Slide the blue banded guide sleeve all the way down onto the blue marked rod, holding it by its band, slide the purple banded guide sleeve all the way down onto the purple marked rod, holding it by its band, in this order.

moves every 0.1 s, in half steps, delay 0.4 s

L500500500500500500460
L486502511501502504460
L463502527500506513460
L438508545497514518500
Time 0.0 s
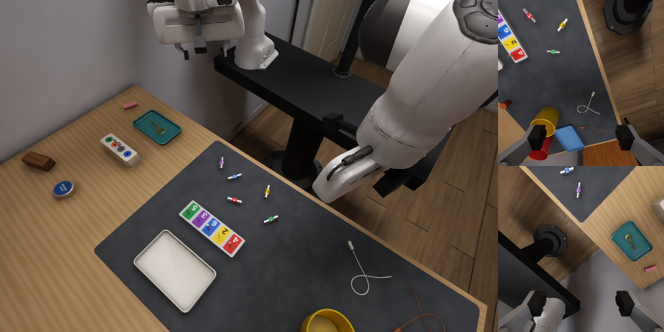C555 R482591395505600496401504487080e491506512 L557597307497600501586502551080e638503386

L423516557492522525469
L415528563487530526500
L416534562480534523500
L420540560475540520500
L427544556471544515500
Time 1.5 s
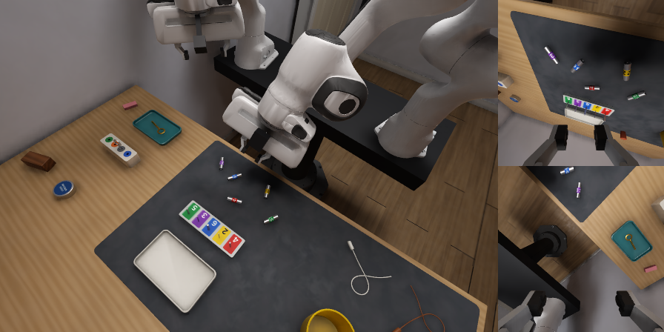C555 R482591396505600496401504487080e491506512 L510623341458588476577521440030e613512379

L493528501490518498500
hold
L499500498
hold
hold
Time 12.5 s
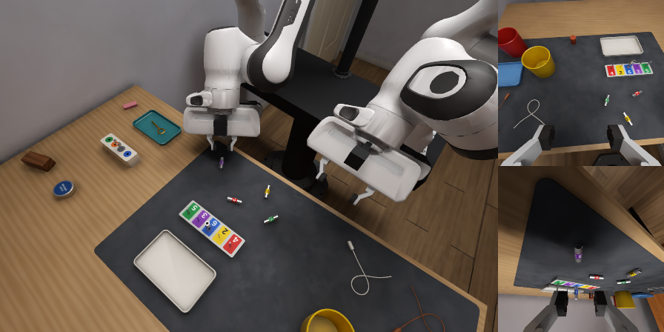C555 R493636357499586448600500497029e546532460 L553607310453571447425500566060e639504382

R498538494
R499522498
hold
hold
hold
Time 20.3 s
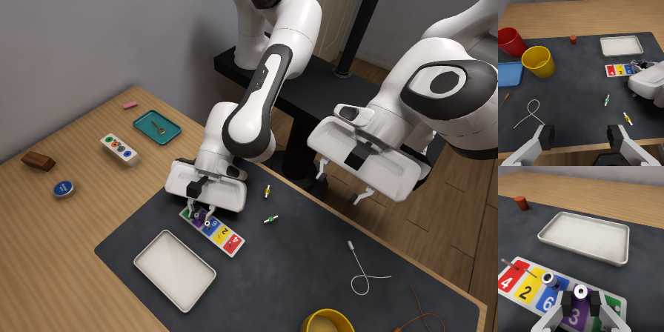C555 R481646310476552418404500528019e534577436 L553607310453571447425500566060e639504382

R512464537502498499500
R514434550504490499500
R512410550509484498540
R512396537512482498540e483376542
R507400518512482498540e469398538
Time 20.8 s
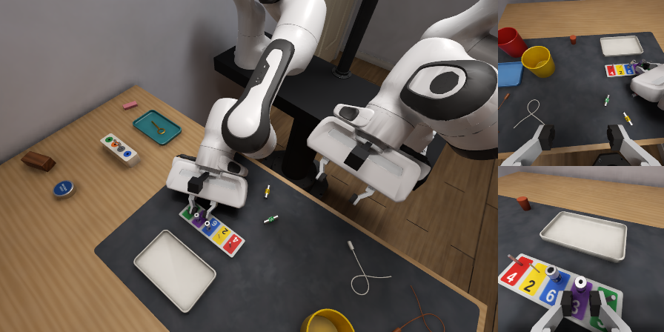C555 R482642314477552418404500527019e539570438 L553607310453571447425500566060e639504382

R504420505509486498540e469430528
R499446498506492498531
R502476499
hold
hold
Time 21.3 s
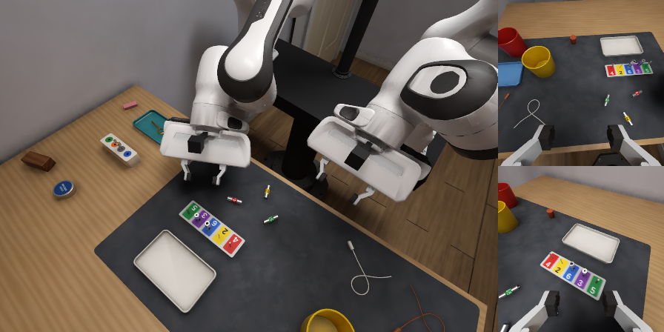C555 R485617322490558419401500512067e536542448 L553606310453571447425500566060e639504382

hold
hold
hold
hold
hold
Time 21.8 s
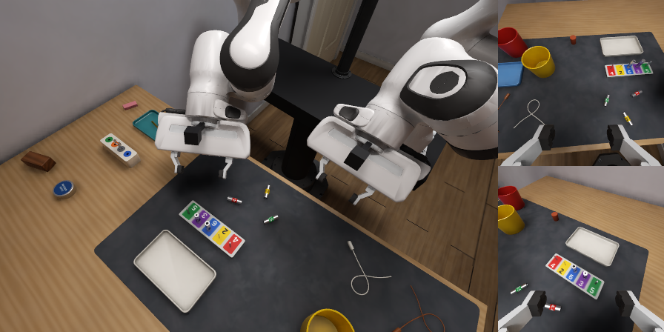C555 R485614322491559420401500511080e535540449 L553607310453571447425500566060e639504382

hold
hold
hold
hold
hold
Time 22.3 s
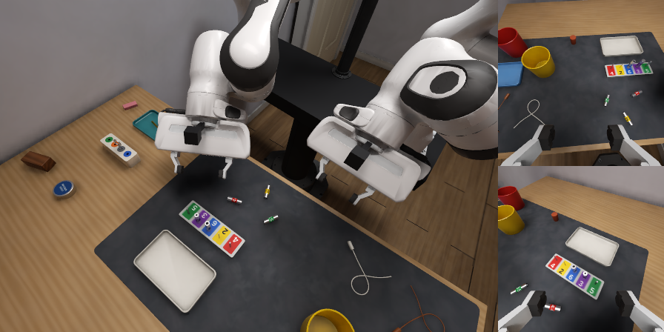C555 R485614322491559420401500511080e535540449 L553607310453571447425500566060e639504382

done
